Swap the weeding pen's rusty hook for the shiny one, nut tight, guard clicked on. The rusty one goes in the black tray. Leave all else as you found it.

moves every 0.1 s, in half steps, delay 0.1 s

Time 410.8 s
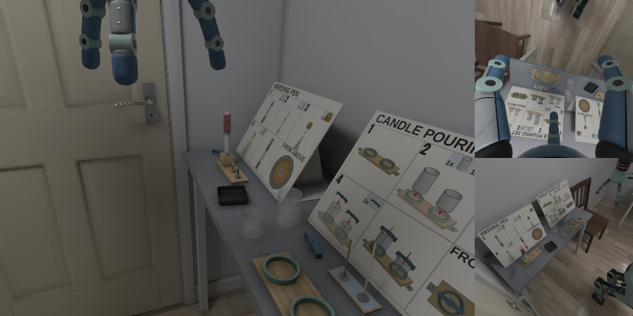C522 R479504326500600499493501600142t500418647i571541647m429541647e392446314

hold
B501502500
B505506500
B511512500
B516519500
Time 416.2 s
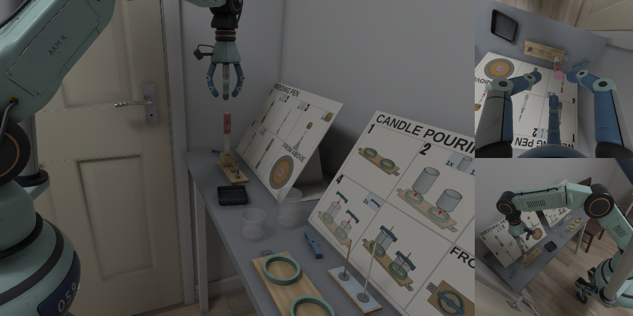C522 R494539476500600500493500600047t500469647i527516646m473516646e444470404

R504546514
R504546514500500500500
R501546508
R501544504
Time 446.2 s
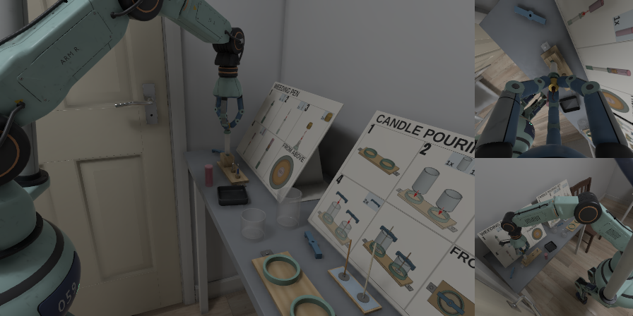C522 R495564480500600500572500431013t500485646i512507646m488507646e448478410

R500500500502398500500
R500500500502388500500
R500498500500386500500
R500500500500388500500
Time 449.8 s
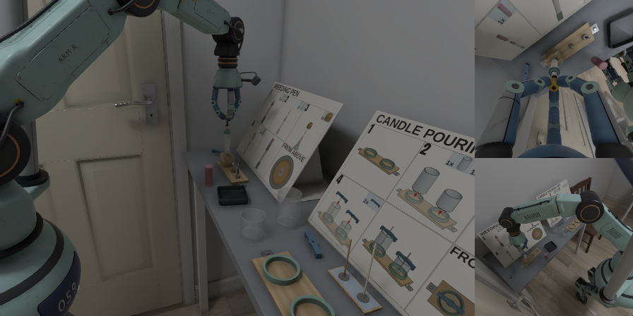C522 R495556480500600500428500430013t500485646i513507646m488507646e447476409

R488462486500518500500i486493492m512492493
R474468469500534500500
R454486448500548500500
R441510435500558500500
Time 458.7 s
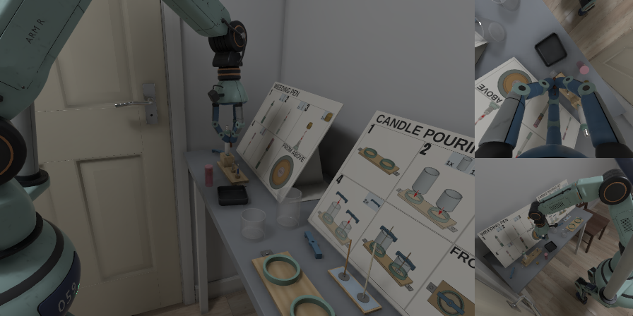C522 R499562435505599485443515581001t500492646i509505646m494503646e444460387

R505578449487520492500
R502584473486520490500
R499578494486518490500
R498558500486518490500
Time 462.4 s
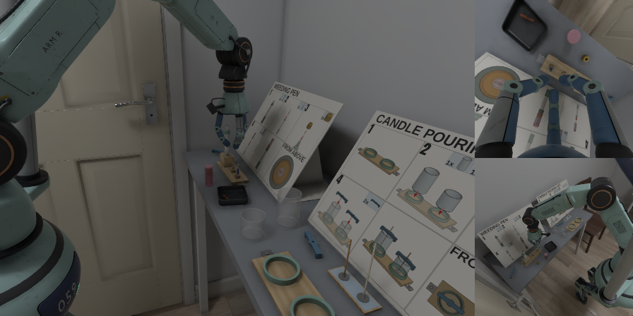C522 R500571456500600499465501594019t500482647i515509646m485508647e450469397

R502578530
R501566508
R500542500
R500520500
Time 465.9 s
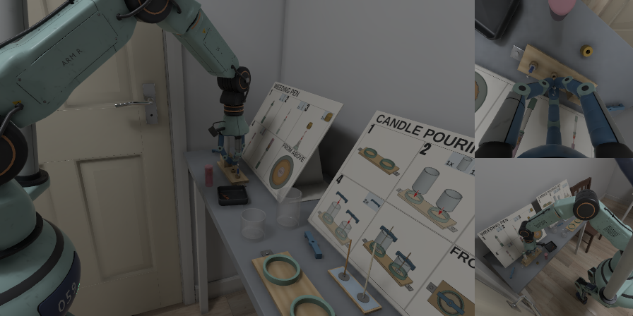C522 R500588464501600500466500594001t500492646i508504646m493504646e454479405

R500488500
hold
hold
hold
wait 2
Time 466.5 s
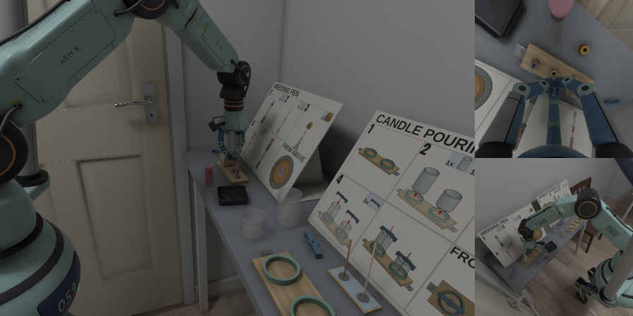C522 R500585464500600500466500594001t500492646i508504646m493504646e453478405

R500476500500500502500
R502450500
R502426498
R499412496498500500500
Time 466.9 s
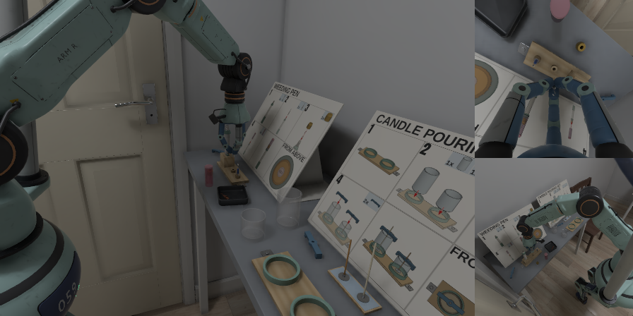C522 R500578464500600501466499594001t500492646i508504646m493504646e452476403

R500404498
R501406504
R492422529
R481444555
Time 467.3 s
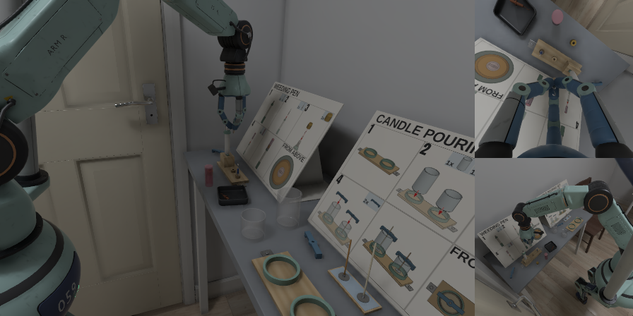C522 R500557464500600500466500594001t500492646i508504646m493504646e448470399

R477474570t500508495i490494494m511495494
R479498567
R486512544
R493518521
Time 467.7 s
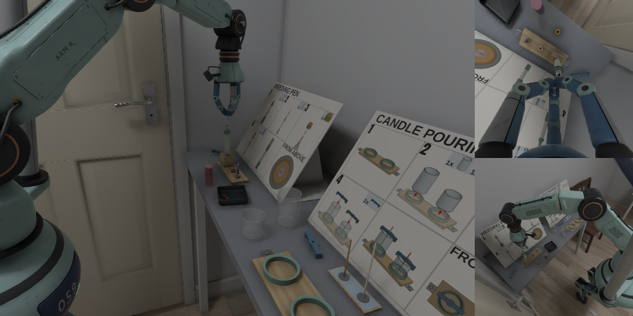C522 R496553478500600499466501594001t500492646i508504646m493505646e447474407

hold
R500504500
hold
hold
R500500500
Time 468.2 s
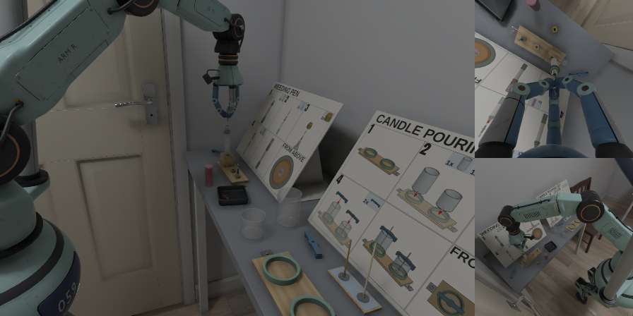C522 R495555480500600500466500594001t500492646i508504646m493505646e447476409

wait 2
R498508500
R496514499
R498514498
R500510500502498500500
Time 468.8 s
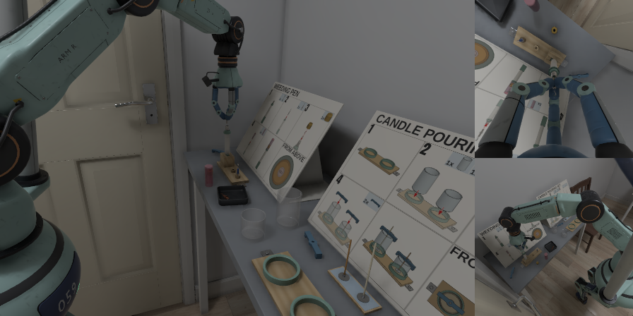C522 R495557479500600500466500594001t500492646i508504646m493505646e447476409

R500508500
R500508500500500500500
R500508500
R500508500
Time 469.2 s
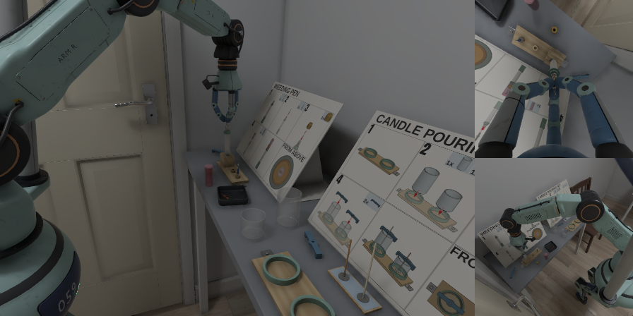C522 R495559479500600500465500594001t500492646i508504646m493505646e447476409

hold
hold
hold
R500504502
R500510502
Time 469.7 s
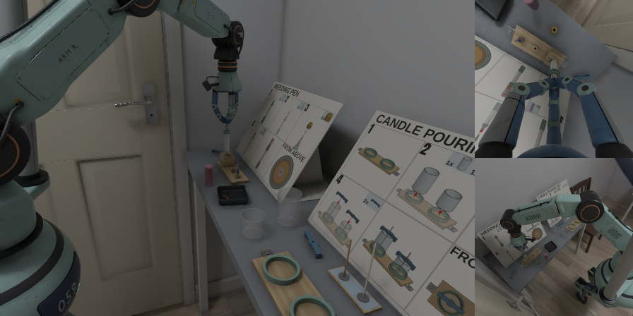C522 R495559479500600500465500594001t500492646i508504646m493505646e447476409

R500512500
R500510500t500506497i492496496m508495495
R500506500t500502499i497499499m503498499
Rt500499500i501500500m499501500
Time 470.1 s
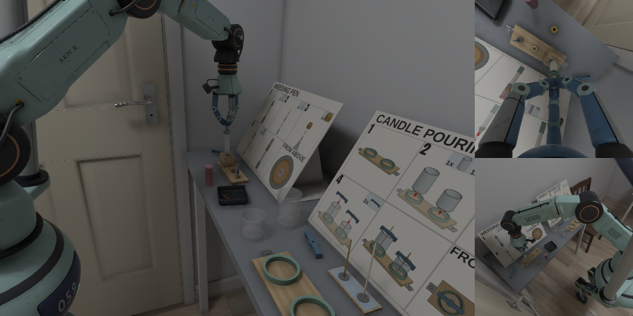C522 R495562480500600500465500594001t500492646i508504646m493505646e448477409

Rt500497500i503502500m497502500
Rt500495500i504502500m496503500
Rt500491500i507504500m492504500
Rt500494500i505503500m494503500
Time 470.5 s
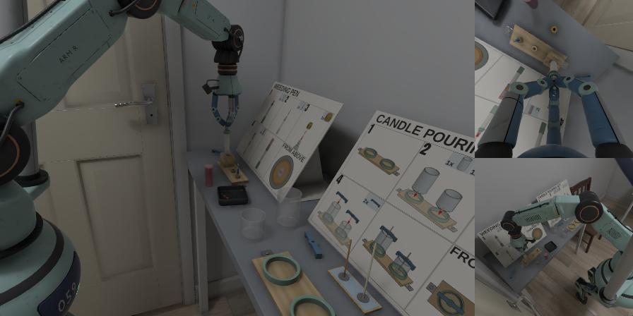C522 R495562480500600500465500594007t500489646i511506646m490506646e448477409

hold
hold
hold
R500472500t500494500i505503500m495503500
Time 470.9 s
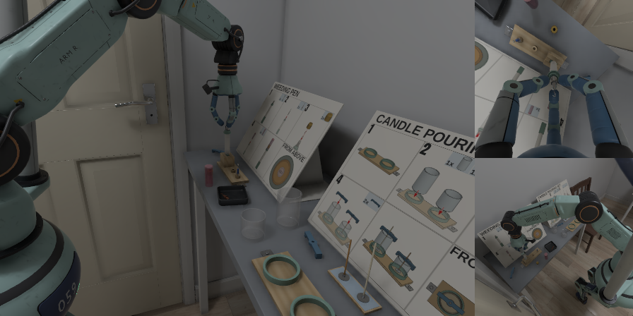C522 R495562480500600500465500594019t500483646i516508646m485509646e448477409

R497444496500496500500
R483432480500474500500m496502500
R467444462500450500500
R452486446500438500500
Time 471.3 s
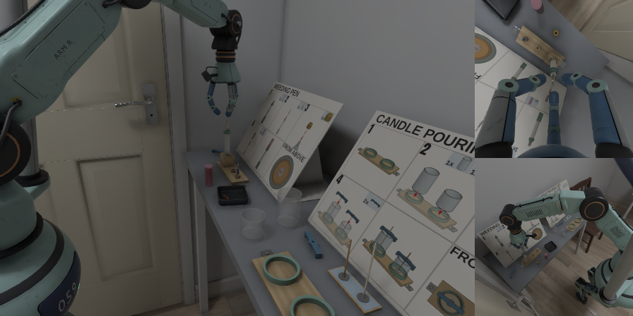C522 R493551477500600500453500588030t500477646i520511646m480512646e446473406

R445534441498436500500
R459572455498436500500
R476596473500436500500
R488608486500440500500
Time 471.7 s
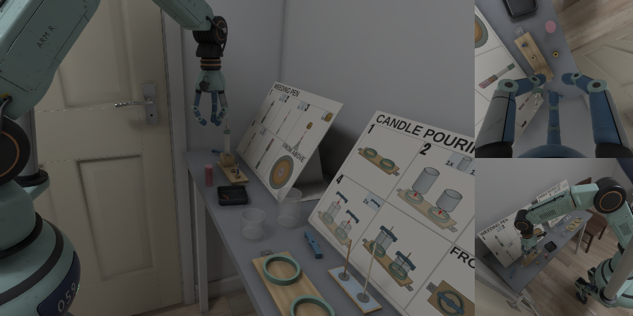C522 R483560466500600500417500556030t500477646i521511646m480512646e440464398

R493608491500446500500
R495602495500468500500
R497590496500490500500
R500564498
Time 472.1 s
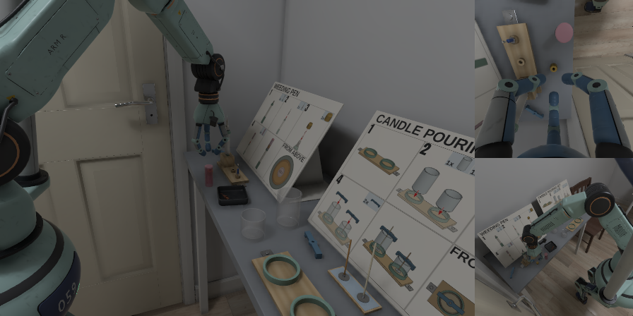C522 R481583465500600500404500527030t500477646i521511646m480512646e444469402

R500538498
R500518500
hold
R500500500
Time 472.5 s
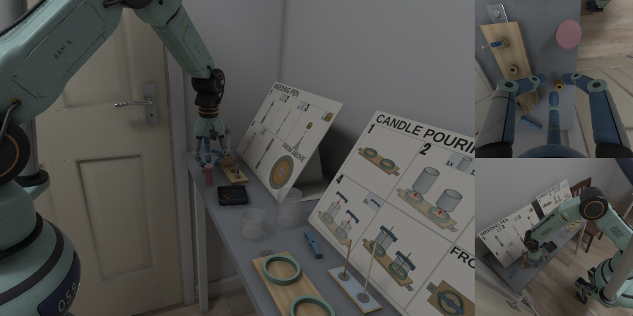C522 R481590464500600500404500528030t500477646i521511646m480512646e447473406

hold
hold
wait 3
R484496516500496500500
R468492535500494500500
